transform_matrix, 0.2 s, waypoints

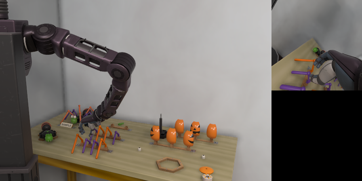R 223 -277 92, 24 13 -96, 41 89 22, 27, tips 13 19 104, 20 59 105, 5 59 105, -8 34 55, -18 33 50. Base. Camera -1007 -462 611, 97 -4 -24, -4 -100 0
matrix: -0.879 0.409 0.245 0.223 0.448 0.885 0.127 -0.277 -0.165 0.221 -0.961 0.092; gripper: 0.027; thumb: 0.013 0.019 0.104; index: 0.020 0.059 0.105; middle: 0.005 0.059 0.105; ring: -0.008 0.034 0.055; little: -0.018 0.033 0.050
base: 0.000 0.000 0.000

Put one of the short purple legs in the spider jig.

matrix: -0.883 0.397 0.249 0.224 0.437 0.890 0.129 -0.277 -0.170 0.222 -0.960 0.082; thumb: 0.012 0.020 0.104; ring: -0.009 0.034 0.056; little: -0.018 0.033 0.051
